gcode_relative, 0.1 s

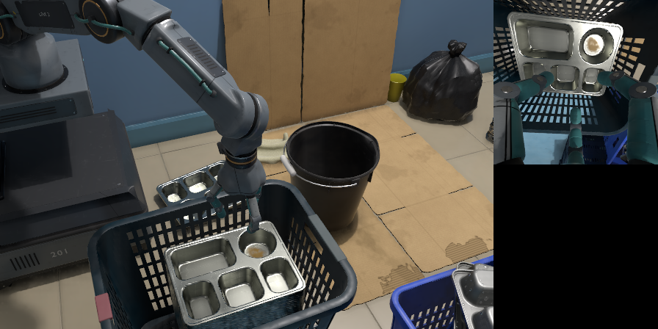R 433 -559 439, 0 0 -100, 92 -40 0, 68, tips 0 -42 147, 36 21 147, -36 21 147. Camera 210 -1206 1173, 26 71 -66, 94 -34 0

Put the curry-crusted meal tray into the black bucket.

G91 G1 X0.0 Y0.1 Z-12.4 A0.0 B0.0 C0.0 S68.0
